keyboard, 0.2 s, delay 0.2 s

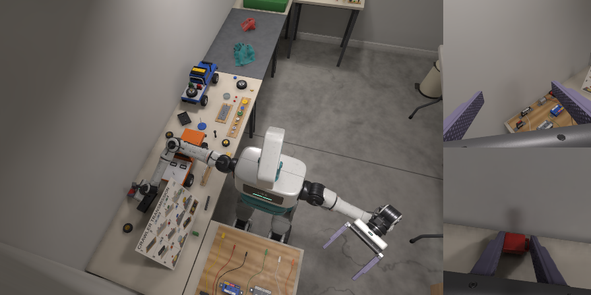R -696 1623 746, -72 64 25, 33 0 94, 47. L 368 1133 211, -76 30 -57, -60 -1 80, 128. Base. Camera 2441, -6 84 55, 100 7 0

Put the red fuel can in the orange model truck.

R> r7 s1 x4
